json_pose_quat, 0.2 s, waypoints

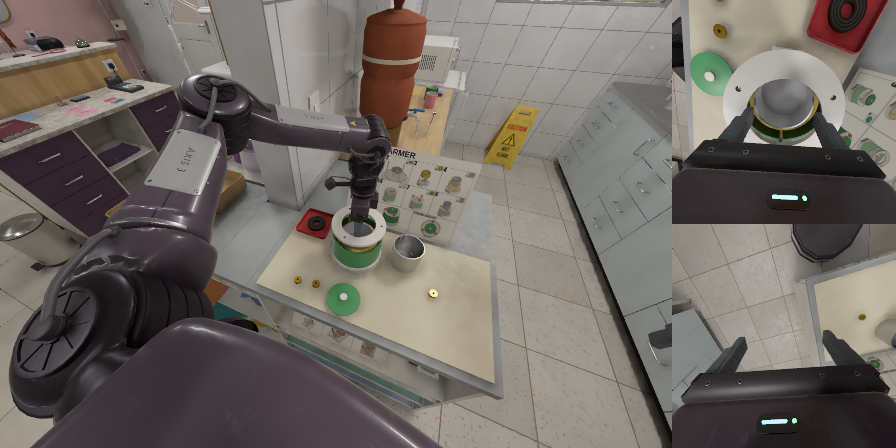R 458 -353 336, 0 0 -100, 0 100 0, 110. L 552 245 173, 0 0 -100, 91 41 0, 85. Base. Head 34 48. Camera 122 43 690, 55 37 -74, 55 -83 0
{"right": {"position": [0.458, -0.353, 0.336], "rotation": [0.000, 0.000, -1.000, 0.001], "gripper": 0.110}, "left": {"position": [0.552, 0.245, 0.173], "rotation": [0.000, -0.544, -0.839, 0.000], "gripper": 0.085}, "base": [0.000, 0.000, 0.000], "head": [0.586, 0.837]}

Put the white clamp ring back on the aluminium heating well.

{"right": {"position": [0.459, -0.353, 0.336]}, "left": {"position": [0.552, 0.245, 0.168], "gripper": 0.089}}
